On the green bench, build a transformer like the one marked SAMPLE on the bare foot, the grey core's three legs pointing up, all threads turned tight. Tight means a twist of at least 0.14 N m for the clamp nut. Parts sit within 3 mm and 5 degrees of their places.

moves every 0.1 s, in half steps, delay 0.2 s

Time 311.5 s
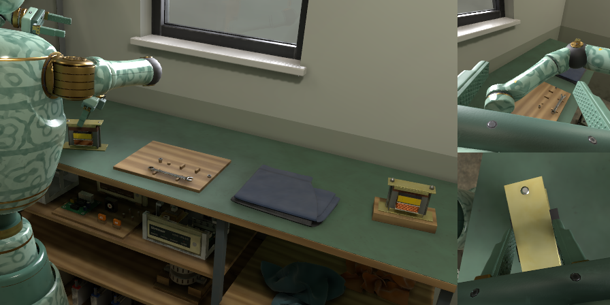C524 R365669683456590497494500600048e439601633 L369577660597518515512515402110e244573657

R500508500
hold
R500502497
hold
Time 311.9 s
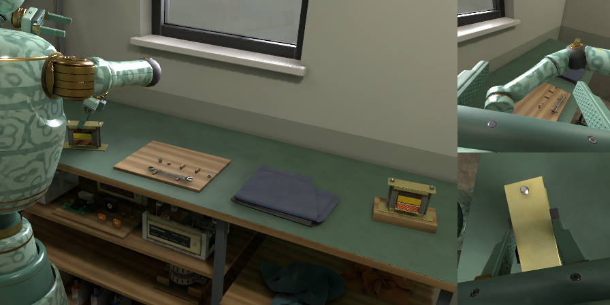C524 R365671683456590497493500600048e439602633 L369577660597518515512515402110e244573657

hold
R500502497499500498516
hold
hold
hold
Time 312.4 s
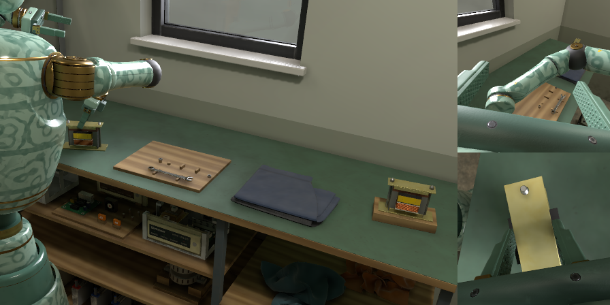C524 R365671683455589497494500600048e439602633 L369577660597518515512515402110e244573657

hold
hold
hold
hold
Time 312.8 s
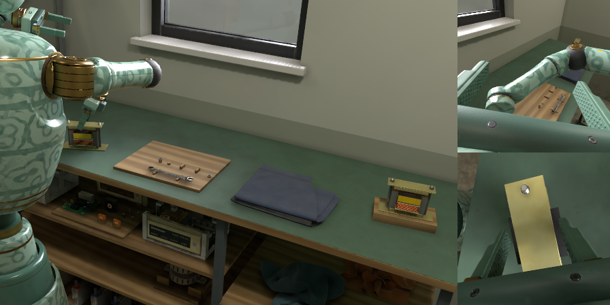C524 R365672682455589497494500600064e439602633 L369577660597518515512515402110e244573657

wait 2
R506472498
R516450495500500497500
R553456483501498492500
R588480469501496486500
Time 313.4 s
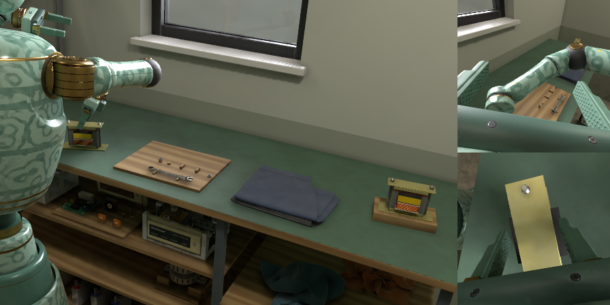C524 R366668682456590497494500600064e441599632 L369577660597518515512515402110e244573657

R608492464502496483500e561460461
R611498462500496482462
R611498462499496480500
R611500462499496480500
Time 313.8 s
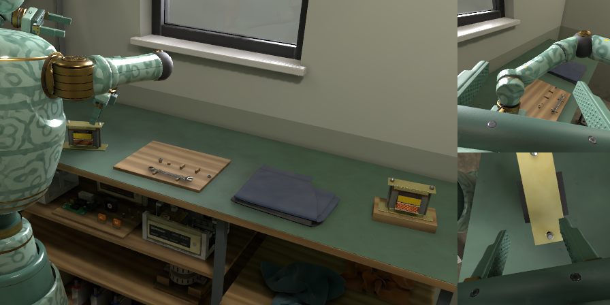C524 R385664677466594498491499600063e453591625 L370577660597518515512515402110e244573657

R612500463500496482500
R612498463500496482500
R613498462501496479500
R611498462501496479500
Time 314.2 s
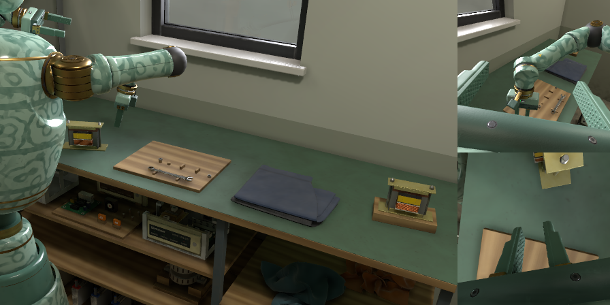C524 R408664670478598499489499599026e464586614 L369577660597518515512515402110e244573657

R611502462499496480500
R606508463500496482500
R590528468500496484500
R568548476500498487500
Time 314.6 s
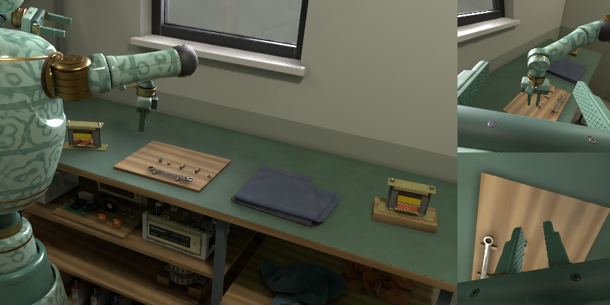C524 R432664663492600500486499599026e472583602 L369577660597518515512515402110e244573657

R540562488500498490500
R516566495
R503558497
R500546497
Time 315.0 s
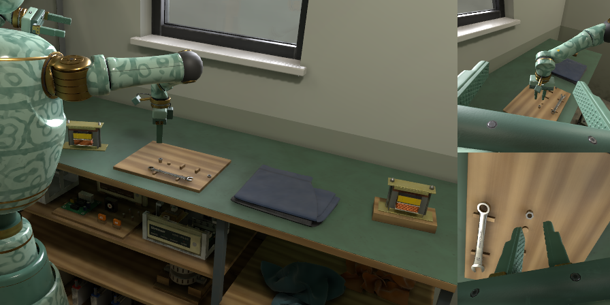C524 R444673659500600500484500599026e473586599 L369577659597518515512515402110e244573657

R502526499
hold
hold
hold
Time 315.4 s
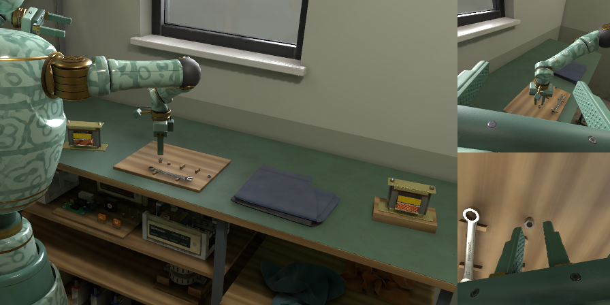C524 R444683659500600500484500599026e472591602 L369577660597518515512515402110e244573657

R499514493
R501528489500498500500
R502528490
R501520494e497504505
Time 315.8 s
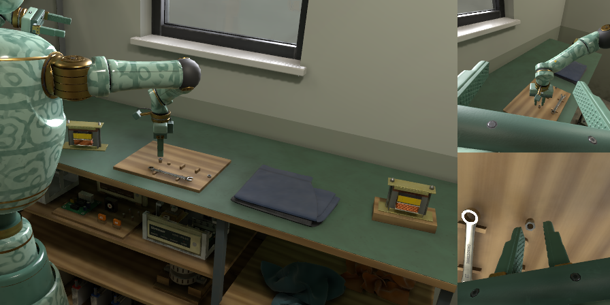C524 R444686658500600500483500599026e472593601 L369577660597518515512515402110e244573657

R500510497
hold
R499500498
R500500500500500500474
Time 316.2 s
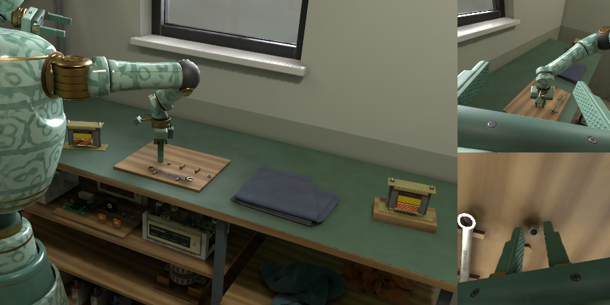C524 R444689657500600500483500599026e472593602 L369577660597518515512515402110e244573657

hold
hold
hold
R499498498
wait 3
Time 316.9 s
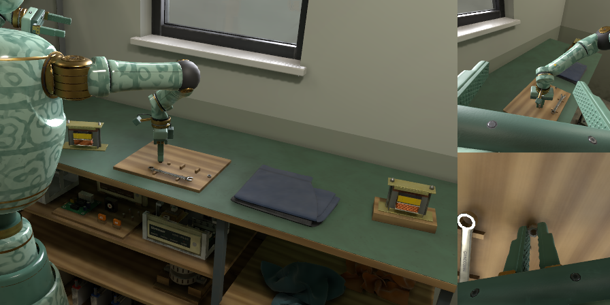C524 R444689657500600500483500599012e472593602 L369577660597518515512515402110e244573657

R496474501500498500500
R491446502500494500500
R481428505500482500500
R471426508498470501500
R465426511498464501500
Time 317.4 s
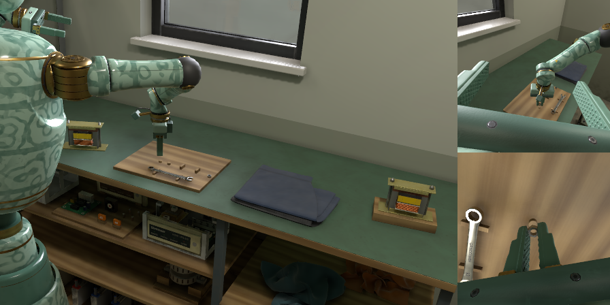C524 R442679658500600500477500597012e472588601 L369577659597518515512515402110e244573657

R460430512500462500500
R456438512500464500500
R450450515500464500500
R441466517498462501500
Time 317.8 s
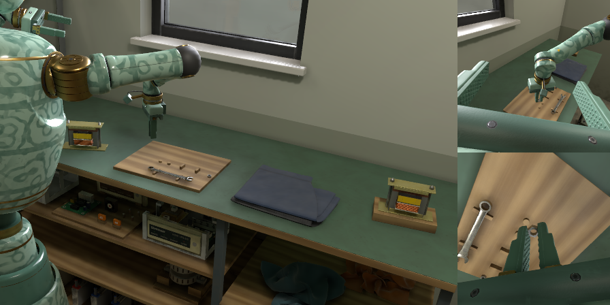C524 R434665660500600501452500588012e471581603 L369577659597518515512515402110e244573657

R434480520498462501500
R426490524500464500500
R422496522500464500500
R422498522500462500500
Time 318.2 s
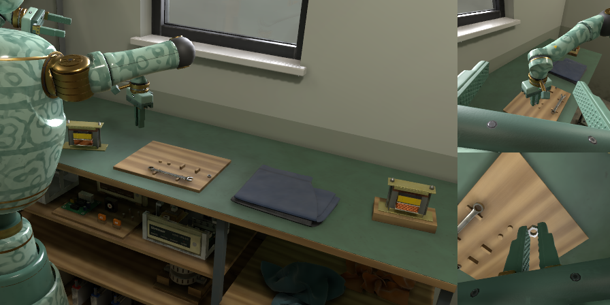C524 R421660664500600500430500571012e465578611 L369577660597518515512515402110e244573657

R421498523500462500500
R421500523501464502500
R422500522501464502500
R422498522501462502500
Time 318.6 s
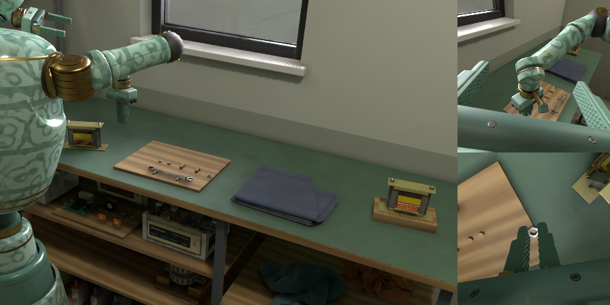C524 R404660668500600499413500549012e454577622 L369577660597518515512515402110e244573657

R421498523502462499500
R421498523502464499500
R422498522500464500500
R422498522500462500500
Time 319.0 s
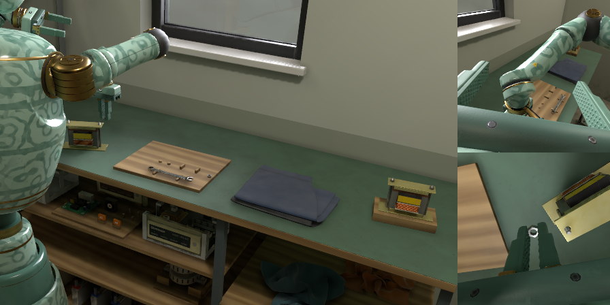C524 R387660673500600500403501523012e442578632 L369577660597518515512515402110e244573657

R422498522501462502500
R422498522501464502500
R422500522500464500500
R422500522502464499500
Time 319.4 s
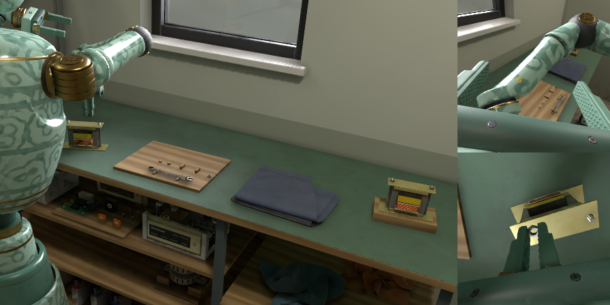C524 R371660677500600499400500496012e427579638 L369577660597518515512515402110e244573657

R425500522503464500500
R443506518501472502500
R462512510501482502500
R483510504500490500500
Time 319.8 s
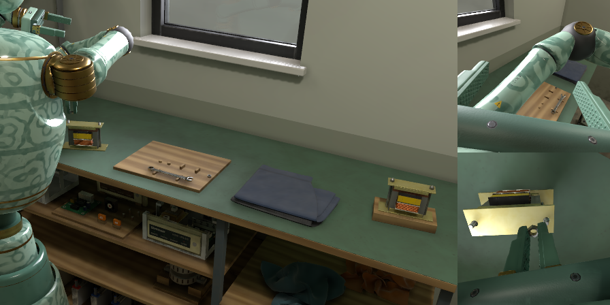C524 R355660681500600499404500471012e413581642 L369577660597518515512515402110e244573657

hold
hold
hold
R502512499
R502524499
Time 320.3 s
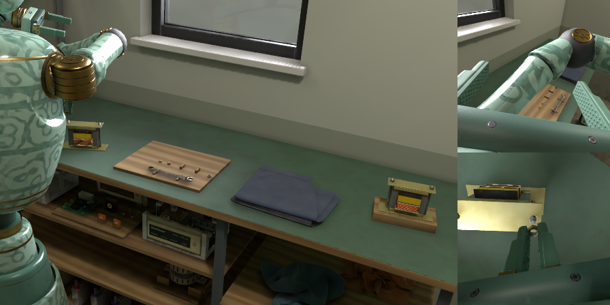C524 R353662682500600499406500467012e410583642 L369577660597518515512515402110e244573657

R502524499
R502516499
R502512499
R502512499
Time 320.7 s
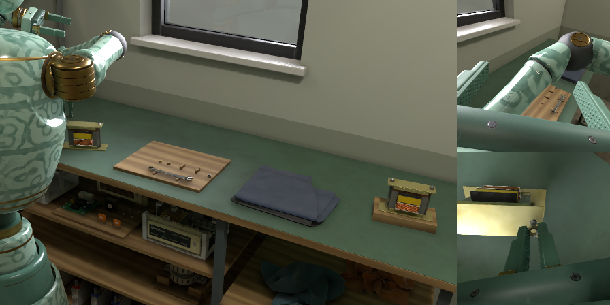C524 R353666682500600499406500467012e410585642 L369577660597518515512515402110e244573657

R500510500
R500508500
R499506498
R500504497
